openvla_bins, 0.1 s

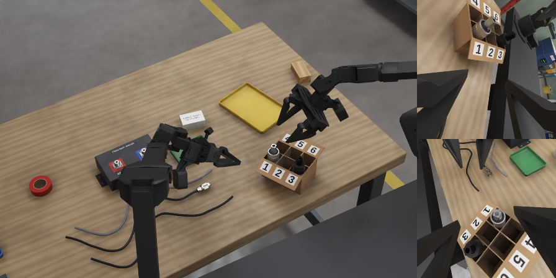R 202 -20 1639, -59 68 44, -26 -68 69, 66. L 62 59 1643, 86 33 38, 36 12 -93, 46. Camera 1357, -5 -69 -72

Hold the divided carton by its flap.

127 128 129 128 128 127 255 130 125 138 116 136 129 166
